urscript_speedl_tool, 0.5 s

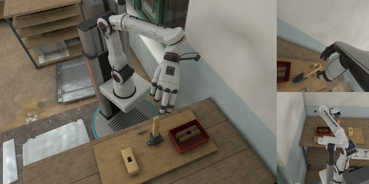R 85 708 495, -21 94 -27, -14 -30 -94, 59, tips 21 26 177, 34 106 178, 9 107 178, -14 57 94, -31 55 85. Camera 1031, -3 78 63, 100 4 0

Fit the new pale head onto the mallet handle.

speedl(in_tool([-0.117, 0.052, 0.008, -0.02, 0.39, 0.61]), a=5)
rq_move(145)
set_thumb([0.000, 0.000, 0.000])
set_index([0.000, 0.000, 0.000])
set_middle([0.000, 0.000, 0.000])
set_ring([0.000, 0.000, 0.000])
set_little([0.000, 0.000, 0.000])
